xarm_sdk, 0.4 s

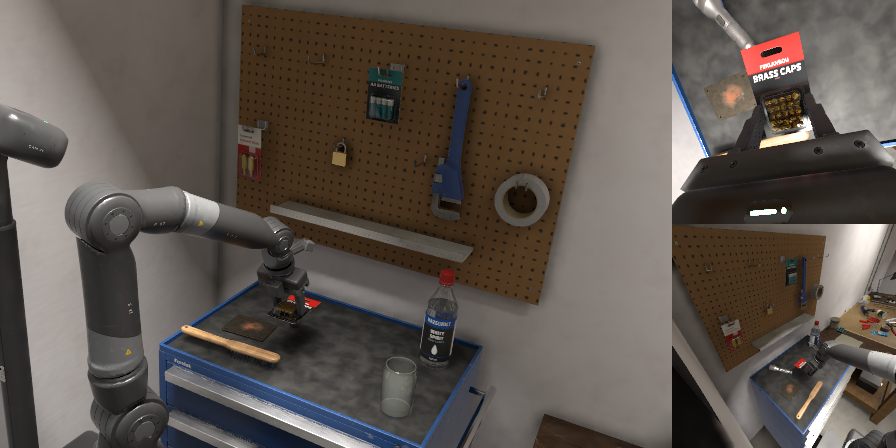R 471 -105 127, 38 -1 -92, -1 -100 1, 56. Camera -724 -776 871, 84 40 -36, 46 -89 8
arm.set_servo_cartesian([470.8, -104.6, 127.2, 179.4, -22.5, -0.3])
arm.set_gripper_position(436)

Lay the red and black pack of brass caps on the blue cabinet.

arm.set_servo_cartesian([470.1, -109.0, 55.9, 179.3, -22.6, -0.4])
arm.set_gripper_position(410)
